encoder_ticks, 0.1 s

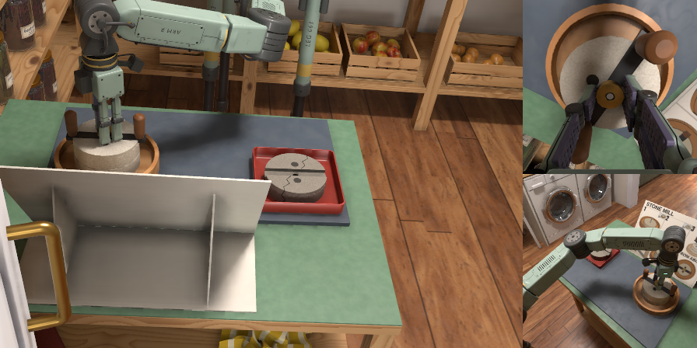R joints -14 103 78 71 82 105 167, 781 -225 118, 0 0 -100, 72 70 0, 34. Torso joints 520. Camera 1773 158 886, -77 -5 -64, -14 99 10
1885,3217,2937,2856,2977,3247,3946,34,520

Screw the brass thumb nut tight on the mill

1884,3217,2937,2855,2977,3247,3947,46,520
